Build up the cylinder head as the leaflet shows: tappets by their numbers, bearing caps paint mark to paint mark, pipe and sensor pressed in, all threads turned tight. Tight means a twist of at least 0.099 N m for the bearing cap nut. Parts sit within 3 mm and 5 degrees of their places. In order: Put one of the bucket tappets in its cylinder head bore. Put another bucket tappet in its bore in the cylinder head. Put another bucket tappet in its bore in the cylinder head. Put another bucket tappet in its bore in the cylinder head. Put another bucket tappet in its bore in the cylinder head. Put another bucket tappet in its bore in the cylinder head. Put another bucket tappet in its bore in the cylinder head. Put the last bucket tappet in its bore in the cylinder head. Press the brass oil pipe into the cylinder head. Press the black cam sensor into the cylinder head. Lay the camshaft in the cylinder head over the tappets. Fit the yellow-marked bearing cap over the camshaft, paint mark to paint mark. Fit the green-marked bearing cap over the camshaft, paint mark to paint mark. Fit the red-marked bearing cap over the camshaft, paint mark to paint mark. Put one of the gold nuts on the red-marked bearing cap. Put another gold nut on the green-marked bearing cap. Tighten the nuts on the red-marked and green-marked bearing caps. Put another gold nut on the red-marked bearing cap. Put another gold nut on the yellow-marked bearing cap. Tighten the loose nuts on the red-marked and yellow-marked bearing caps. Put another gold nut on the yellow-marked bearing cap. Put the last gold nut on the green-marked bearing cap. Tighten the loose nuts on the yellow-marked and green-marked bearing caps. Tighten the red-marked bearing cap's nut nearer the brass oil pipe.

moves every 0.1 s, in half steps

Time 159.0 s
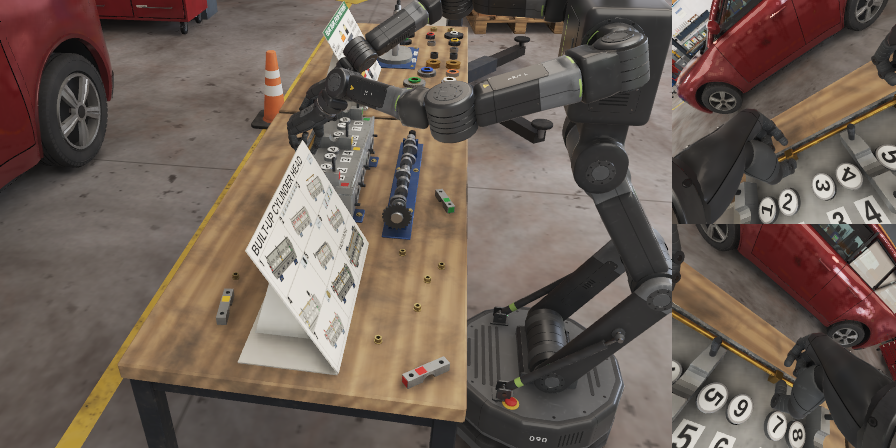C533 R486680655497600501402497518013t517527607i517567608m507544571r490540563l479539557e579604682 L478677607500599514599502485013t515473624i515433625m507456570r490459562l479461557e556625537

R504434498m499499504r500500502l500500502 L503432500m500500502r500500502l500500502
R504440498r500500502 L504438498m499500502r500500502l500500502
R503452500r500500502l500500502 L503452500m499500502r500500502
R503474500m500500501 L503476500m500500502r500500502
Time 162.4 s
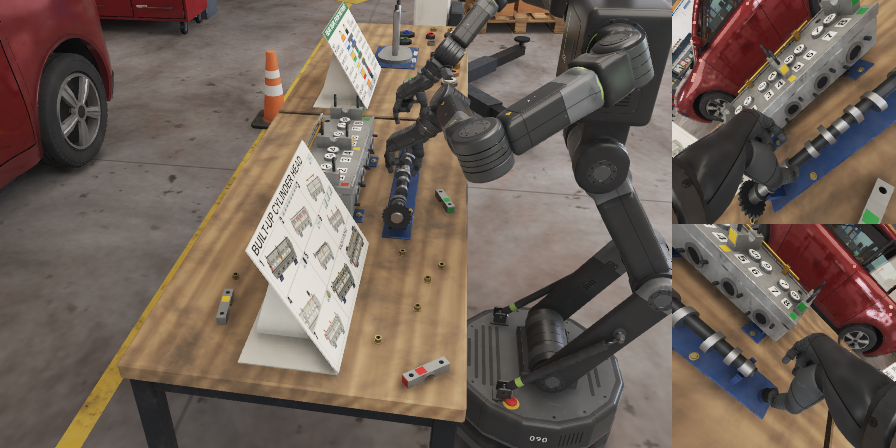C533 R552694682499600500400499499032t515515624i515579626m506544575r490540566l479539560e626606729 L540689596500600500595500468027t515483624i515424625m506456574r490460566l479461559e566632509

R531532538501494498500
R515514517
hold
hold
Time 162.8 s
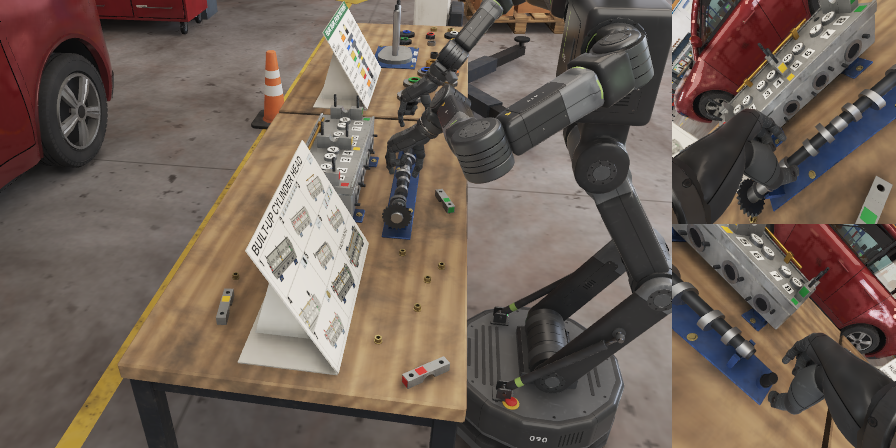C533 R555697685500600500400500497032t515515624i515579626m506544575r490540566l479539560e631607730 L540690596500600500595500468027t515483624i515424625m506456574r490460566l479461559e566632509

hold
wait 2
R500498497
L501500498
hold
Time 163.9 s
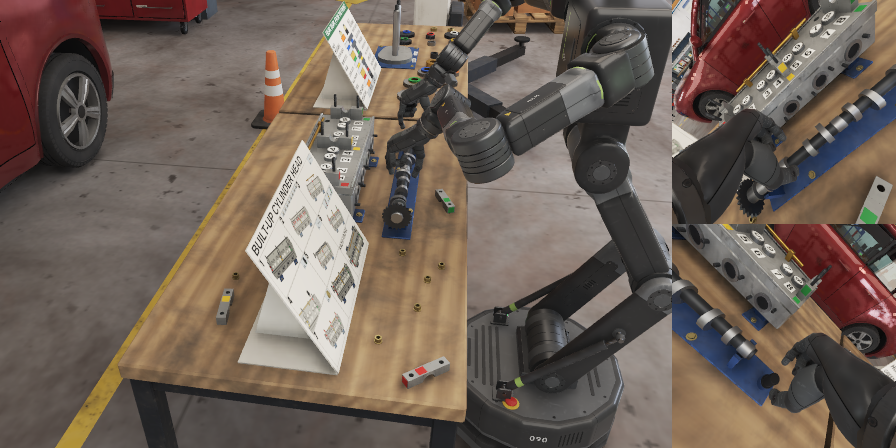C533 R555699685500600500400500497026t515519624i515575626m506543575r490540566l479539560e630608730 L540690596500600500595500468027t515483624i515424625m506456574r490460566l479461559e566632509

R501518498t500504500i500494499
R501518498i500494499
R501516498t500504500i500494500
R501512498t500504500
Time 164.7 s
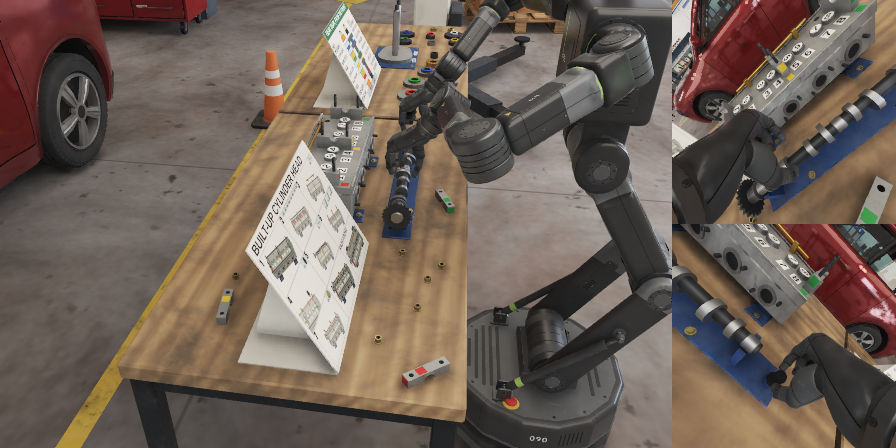C533 R554704685500600500400500497011t515527624i515563626m506543575r490540566l479539560e629612729 L540690596500600500595500468027t515483624i515424625m506456574r490460566l479461559e566632509

Rt499504500i500494500
Rt499505500i500494500
Rt500503499i501496499m500500499
Rt501508498i501492497m500500497r500500498l500500498
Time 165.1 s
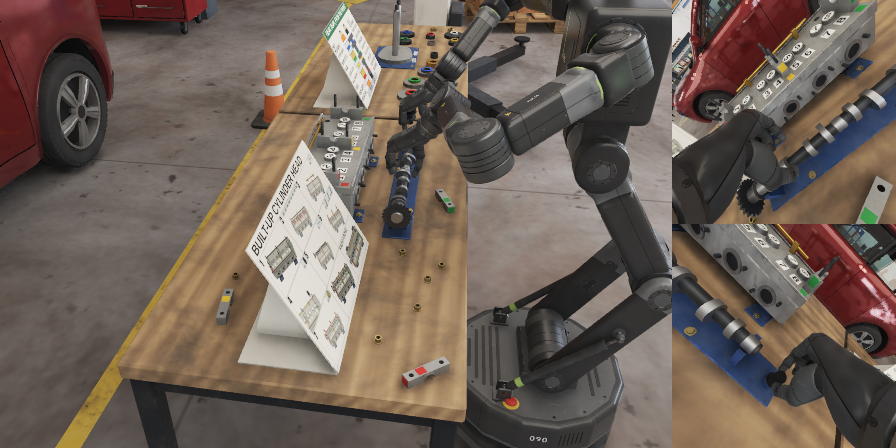C533 R554704685500600500400500497009t515528625i516560626m506544574r490540566l479539560e628612729 L540690596500600500595500468027t515483624i515424625m506456574r490460566l479461559e566632509

Rt502513496i502488495r500500497l501500497
Rm500500497
Rt501515496i502487496m500500497r500500497l501501497
R501494498t501514496m500500497r500500497
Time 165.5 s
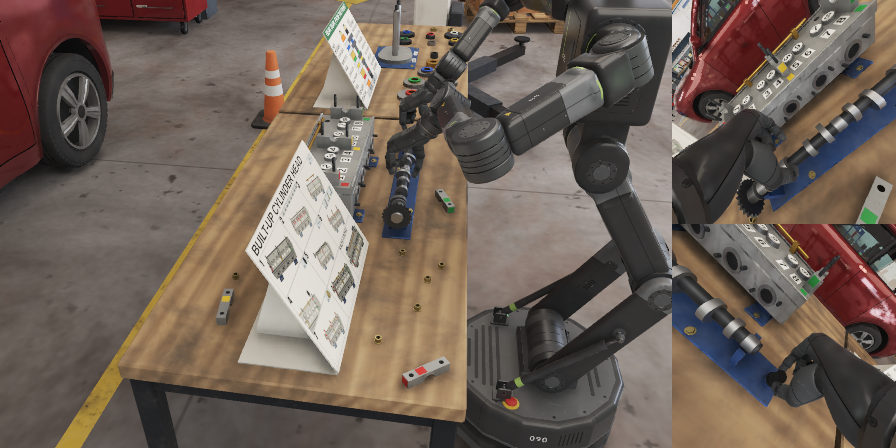C533 R554704685500600500400500497008t515529624i516560626m506544570r490540562l479540556e629612729 L540690596500600500595500468027t515483624i515424625m506456574r490460566l479461559e566632509

R501486498m500500497l500500498
R503470497m500500497r500500497l500500498
R501452498
R500432497500502500500m500500497r500501497l500501498
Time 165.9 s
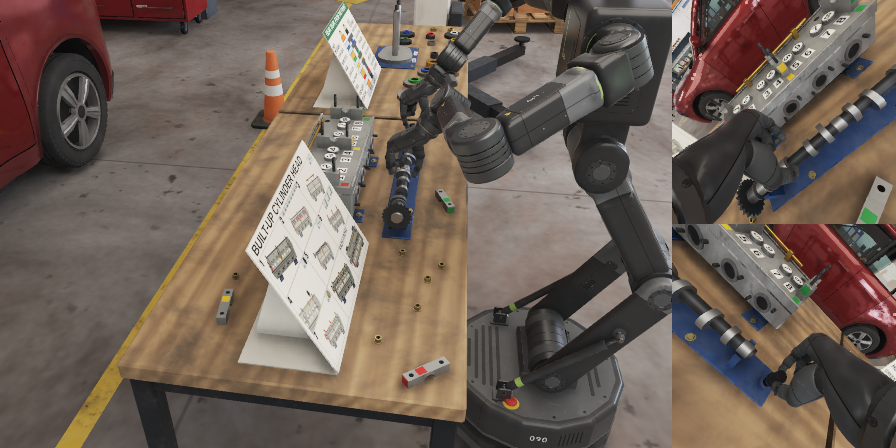C533 R554697686500600500400499498008t515530624i515560626m506544567r490540559l479540553e630609730 L540690596500600500595500468027t515483624i515424625m506456574r490460566l479461559e566632509

R495418496500504500500e515460507
R487406494500506500500m500500497r500501498l500501498e506456505
R473400491501510498500 L501498496
R459402487501512498500
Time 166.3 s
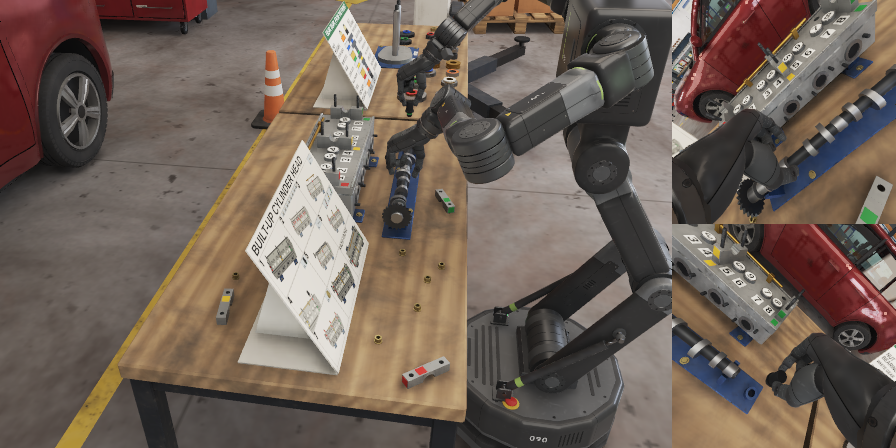C533 R550677685500600500400500504008t515530624i515560626m506544564r490541557l478541551e632601731 L540690596500600500595500468027t515483624i515424625m506456574r490460566l479461559e566632509

R446408484500512500500m500501498r500501499l500501499
R434420483500512500500
R424430480500512500500e435458469
R415440478502512501500r499502499
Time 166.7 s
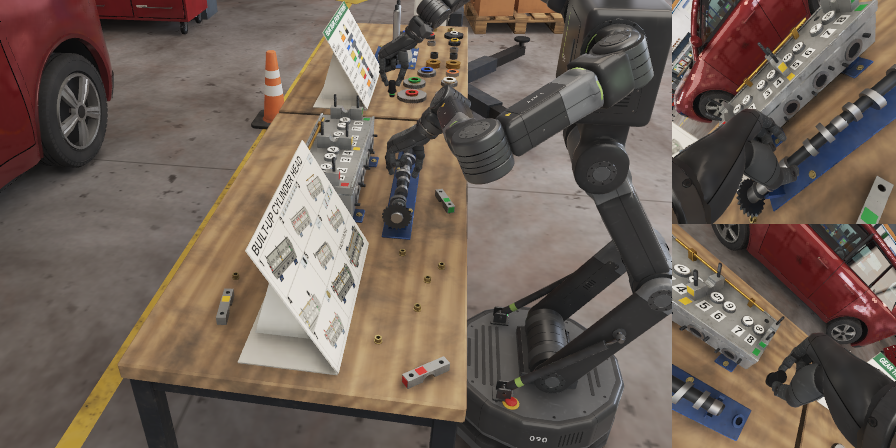C533 R537663682500600499401500511008t515530624i515560626m506545562r490542556l478542551e622593726 L540690596500600500595500468027t515483624i515424625m506456574r490460566l479461559e566633509

R410448478503512500500
R405458477500512500500
R405466477500514500500
R402474475502514501500e422488434
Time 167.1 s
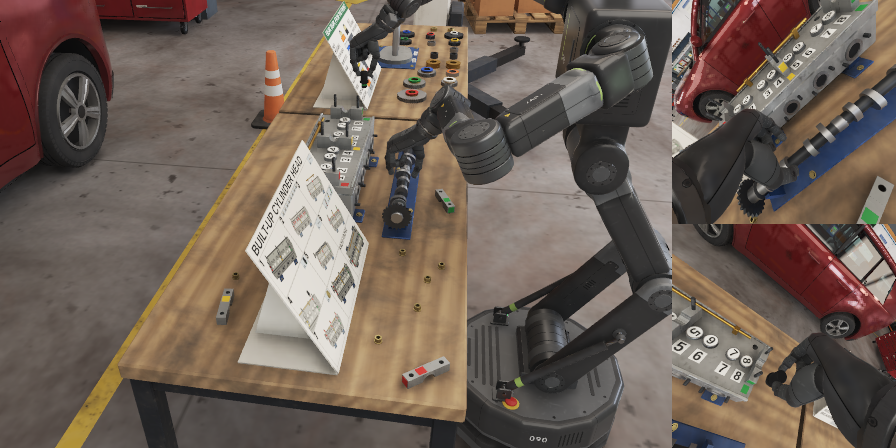C533 R514653676501600500402501522008t515530624i515560626m506545562r489543555l478542550e606588716 L539690596500600500595500468027t515483624i515424625m506456574r490460566l479461559e566633509

R400486474502514501500e418500426
R404508476502516501500e425516424
R411528480500516503500e429530422
R434554486500514503500e446542436
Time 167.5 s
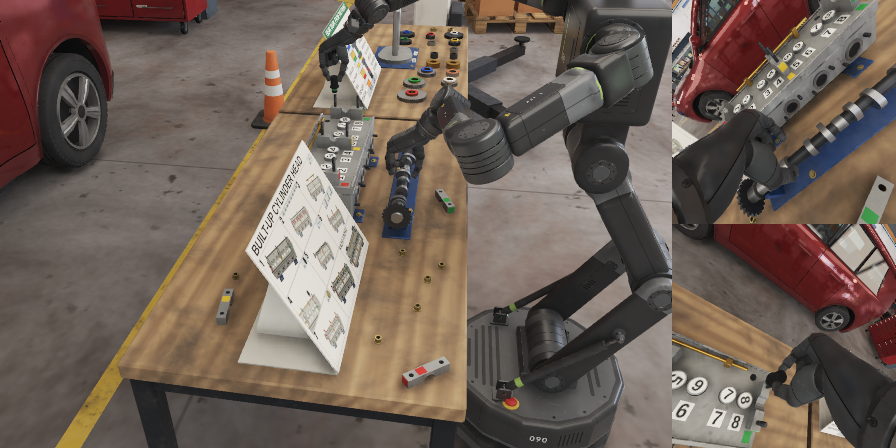C533 R494657671501600500405501533008t515530624i515560626m506545562r489543555l478542550e589591699 L539690596500600500595500468027t515483624i515424625m506456574r490460566l479461559e566632509

R464568494500510503500e465542457
R486562499502506501500e483538476
R499542502e492524488
R504522501e497516497
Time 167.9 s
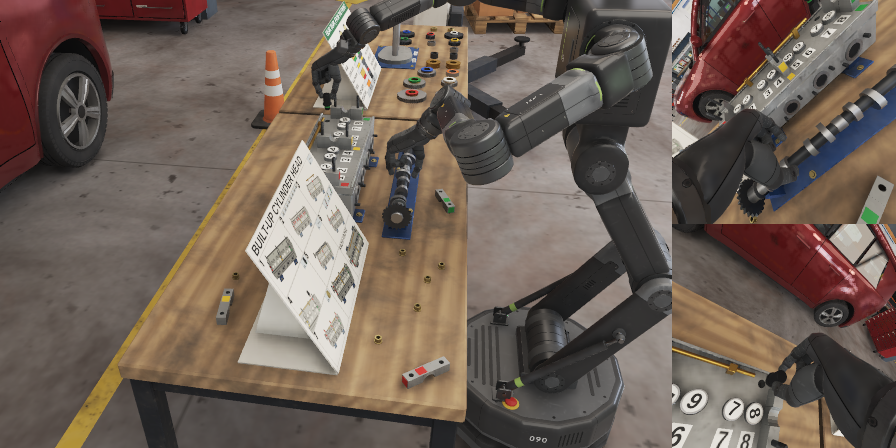C533 R491668671501600500407501536008t515530624i515560626m506545562r489543555l478542550e584598693 L539690596500600500595500468027t515483624i515424625m506456574r490460566l479461559e566633509

R504506501500500503500e499508502
Re502500501
hold
hold
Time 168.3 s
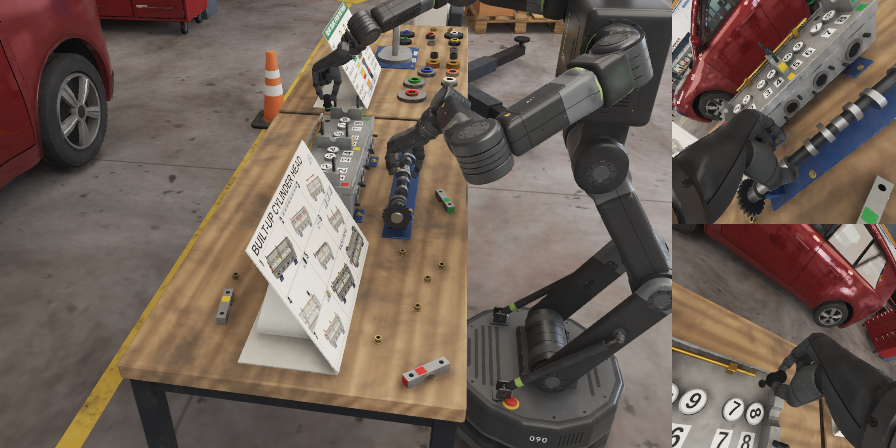C533 R491669671500600500407500536008t515530624i515560626m506545562r489543555l478542550e584598693 L539690596500600500595500468027t515483624i515424625m506456574r490460566l479461559e566632509

hold
hold
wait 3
R503516503502500501500
R503532503502500504500
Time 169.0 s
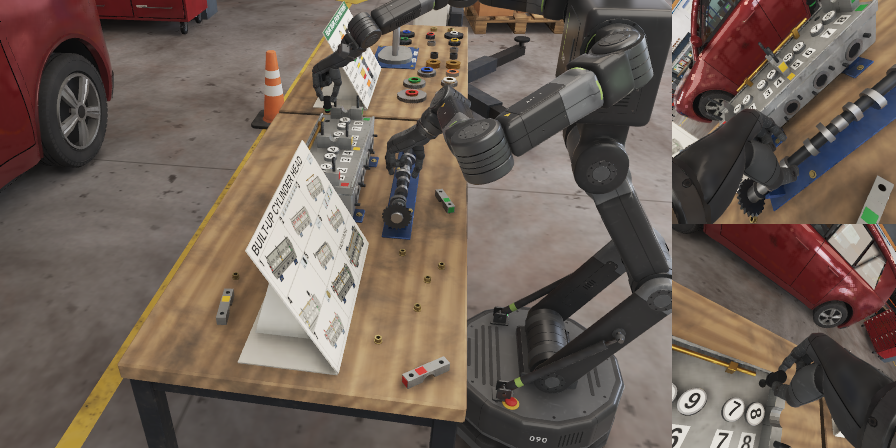C533 R491672671499600501407499536008t515530624i515560626m506545562r489543555l478542550e584599693 L539690596500600500595500468027t515483624i515424625m506456574r490460566l479461559e566632509

R504534501
R503526500500500503500
R502522501
R503516500
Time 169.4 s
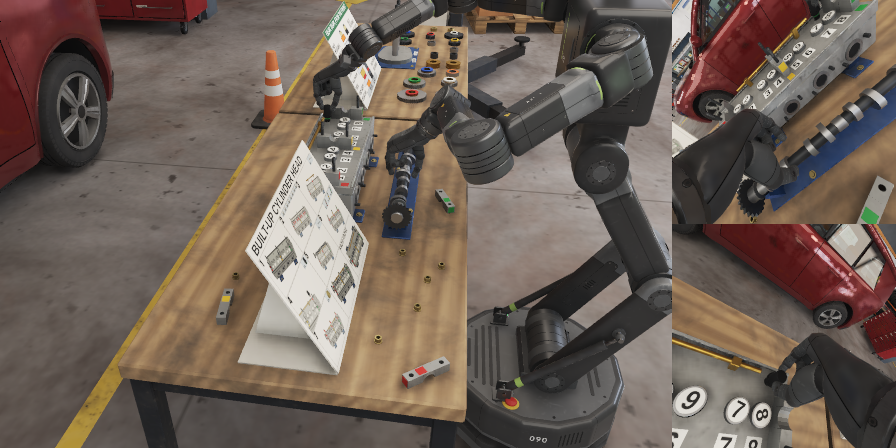C533 R491677672497600501407497536008t515530624i515560626m506545562r489543555l478542550e584603693 L539690596500600500595500468027t515483624i515424625m506456574r490460566l479461559e566632509

R503508500
Rt502513497i502486495
hold
hold
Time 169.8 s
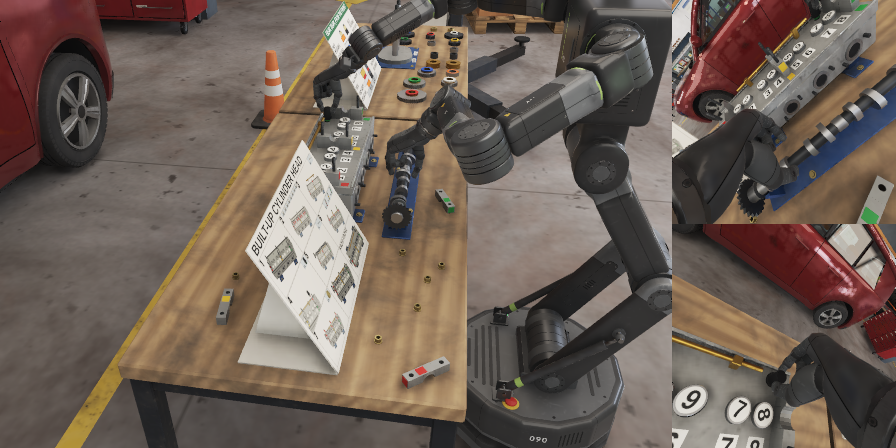C533 R491678671497600501407497536008t516529624i516560626m506545562r489543555l478542550e584604693 L539690596500600500595500468027t515483624i515424625m506456574r490460566l479461559e566632509

R503504500
R503512500
hold
hold
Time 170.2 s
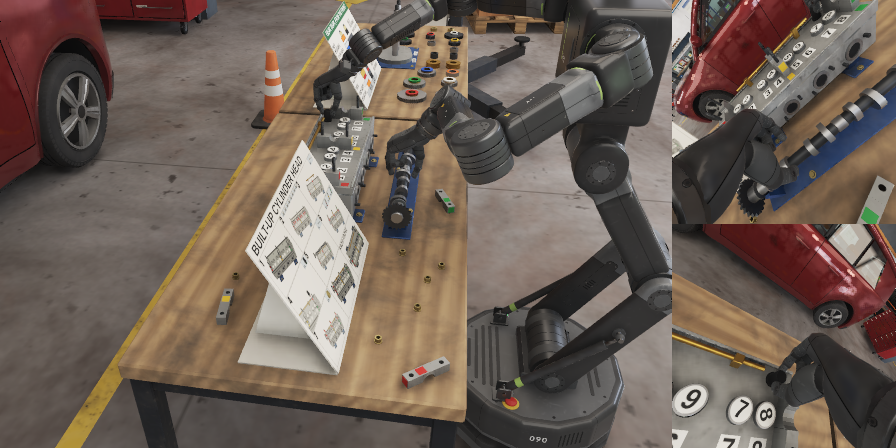C533 R491680671497600501407497536008t516529625i516560626m506545562r489543555l478542550e584605693 L539690596500600500595500468027t515483624i515424625m506456574r490460566l479461559e566632509

R503498500
hold
Rt501511497i502490497
Rt500504499i500497499
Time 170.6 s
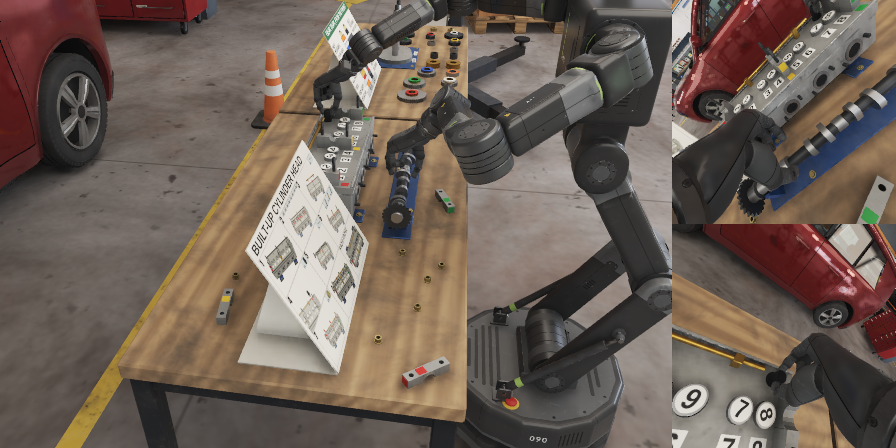C533 R491680671497600501407497536008t516529625i516560626m506545562r489543555l478542550e584605693 L539690596500600500595500468027t515483624i515424625m506456574r490460566l479461559e566632509

Rt500499500i500501500
Rt500498500i500501500
Rt500498500i500501500
Rt500498500i500502500
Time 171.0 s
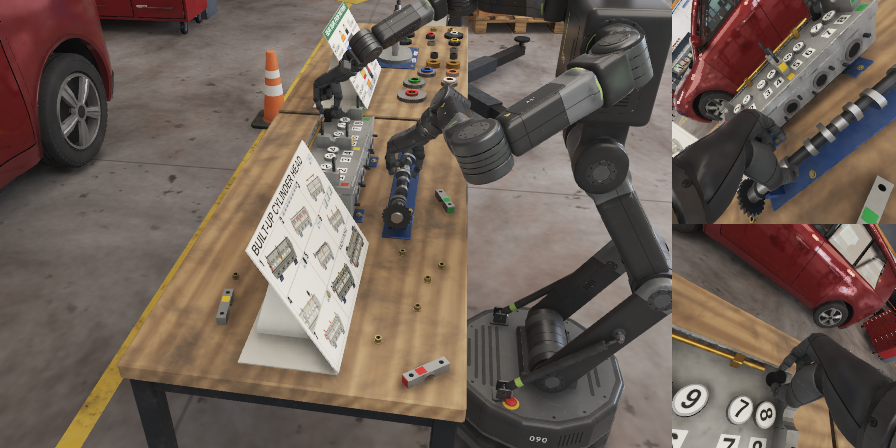C533 R491680671497600501407497536012t516527625i516562626m506545562r489543555l478542550e584605693 L539690596500600500595500468027t515483624i515424625m506456574r490460566l479461559e566632509

Rt500495500i499507500m500500502r500499501l500499501
Rt500494500i500509500r500499502l501497503
Rt500496500m500499507r500498506l500499504
R503496500m500499508r500499504l501498504
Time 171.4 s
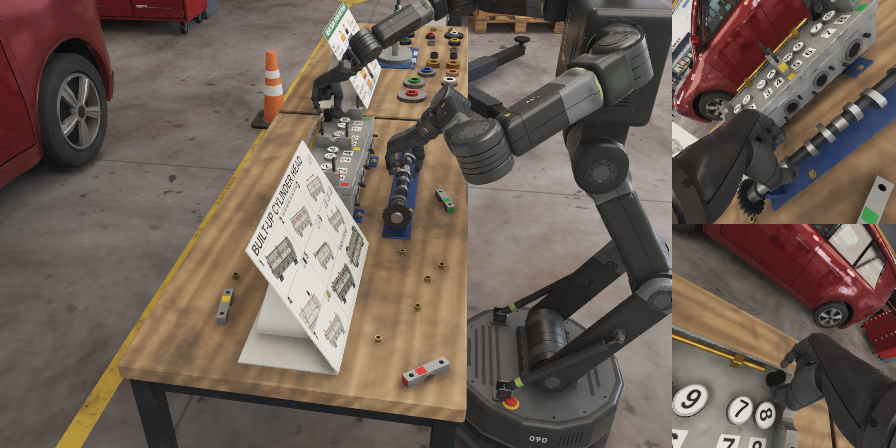C533 R491680671497600501407497536021t516522625i515571626m506544567r490542559l478540554e584605693 L539690596500600500595500468027t515483624i515424625m506456574r490460566l479461559e566632509

R503494500m500499508r500498508l501499505
R503488500t499501500m500499504l501500503
R502480501m500500502r500499507l500501503
R502474501m500500501l500500502
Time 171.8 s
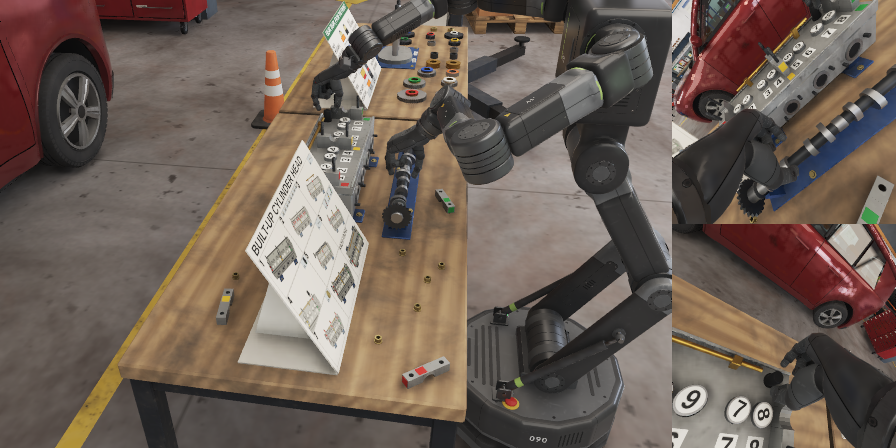C533 R491677672497600501407497536020t515522625i516572626m506543573r490540567l478540558e584604693 L539690596500600500595500468027t515483624i515424625m506456574r490460566l479461559e566632509

R503476500m500500501r500500501
R501484498r500500499
R501494498
hold
hold
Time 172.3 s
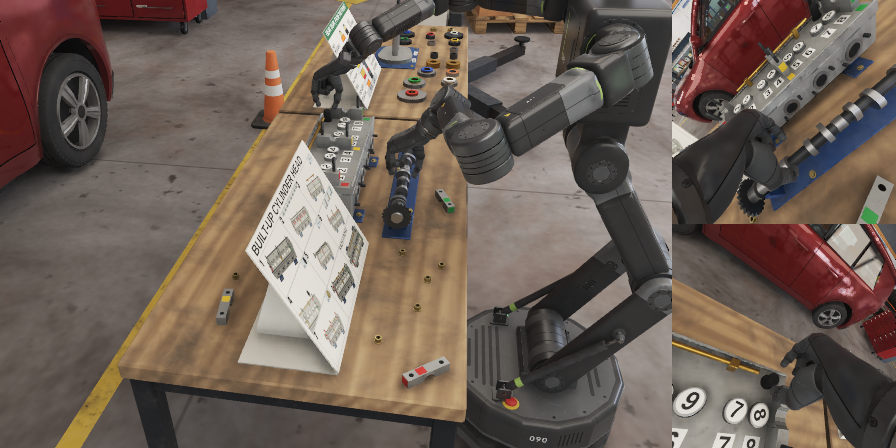C533 R491675672497600501407497536020t515523625i516572626m506543574r490540567l478539559e584603694 L539690596500600500595500468027t515483624i515424625m506456574r490460566l479461559e566632509

hold
R504500498t500504500i499495500
R504502498t500506500i499493500
Ri500493500
R503498500t500505500i501492500
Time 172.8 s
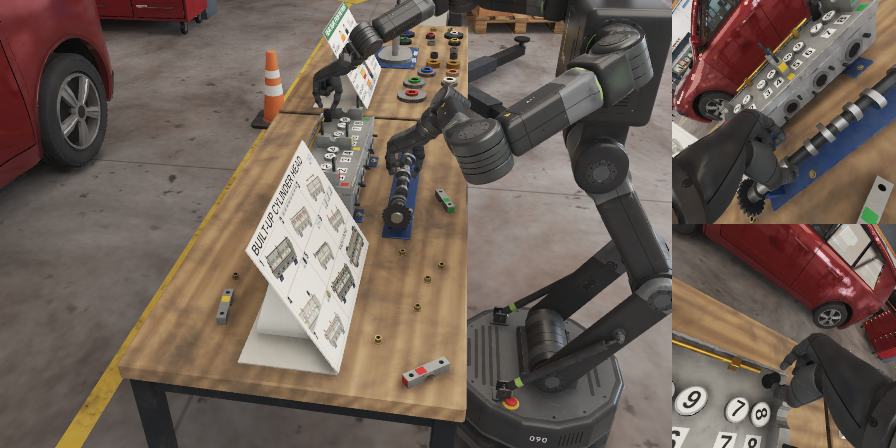C533 R491676671497600501407497536012t515528625i515566626m506543574r490540567l478539559e584603694 L539690596500600500595500468027t515483624i515424625m506456574r490460566l479461559e566632509

Rt500505500i501492500
Rt500505500i501492500
Rt500505500i501492500
R503498500t500505500i501492499
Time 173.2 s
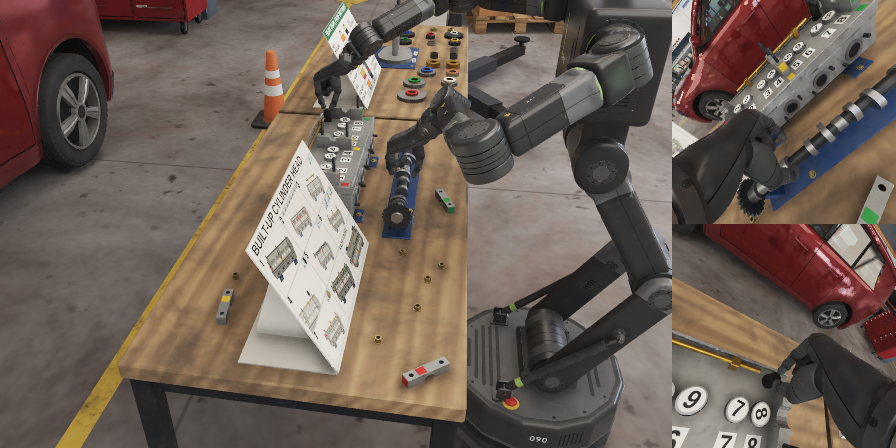C533 R491676671497600501407497536002t515533625i516556626m506543574r490540567l478539559e584603694 L539690596500600500595500468027t515483624i515424625m506456574r490460566l479461559e566632509

R503504500t500505500e497498495
R501512498t500506500
R501514498t500506500
R503518500t500504500
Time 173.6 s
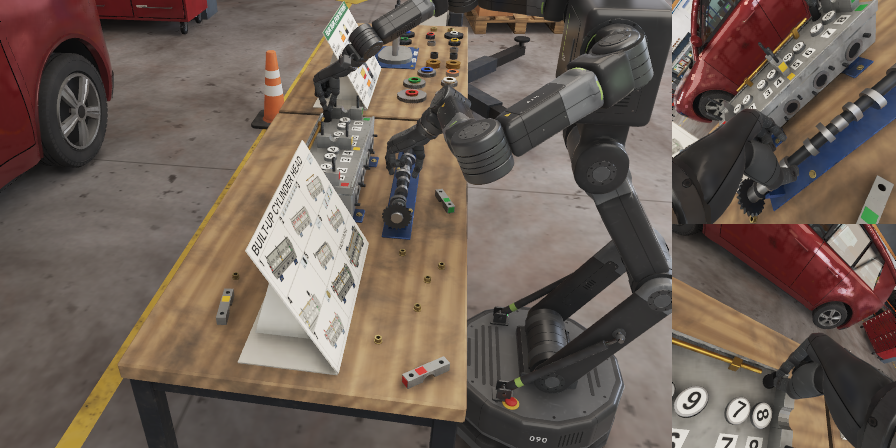C533 R491677671497600501407497536000t515538625i517551625m506543574r490540567l478539559e584603693 L540690596500600500595500468027t515483624i515424625m506456574r490460566l479461559e566632509

R504524501t501513496i502489496m500500499r500501498l501500499
R504530501t503522490i504478490m500500497r500500497l501500497
Rt504528486i505473486r500500497
Rt503524489i504477488m500500497r500500497l501500497
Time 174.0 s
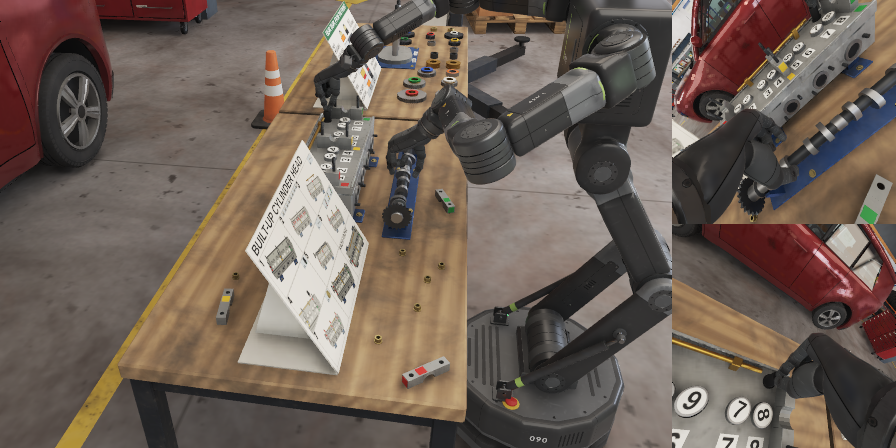C533 R491677671496600501407496536000t514539625i517549625m506543571r490540564l479539557e584604693 L540690596500600500595500468027t515483624i515424625m506456574r490460566l479461559e566632509

Rt502519493i503483493m500500497r500500497
Rt502513496i502489496m500500497r500500497l500501498
R504526501t502510497i501493497
R503508503t502504498i500500499m500500501r500501500l500500501
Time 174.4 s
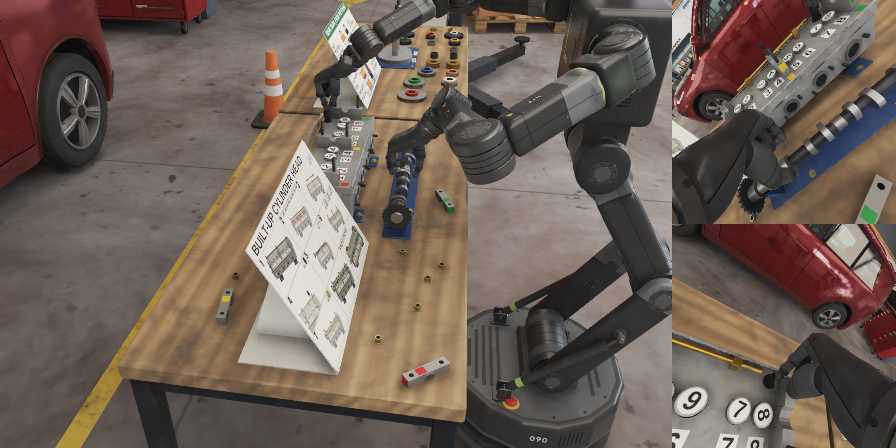C533 R491677671496600501407496536000t514539625i518548625m506543568r490540561l479540554e584604693 L540690596500600500595500468027t515483624i515424625m506456574r490460566l479461559e566632509

R502492501t501493499i498513501m500500504r500501503l500499503
R502488504t501484500i498521501m500500506r500500504l500499504
R503488503i498520501r500500504l500499504
R506490499t500490500l500500502
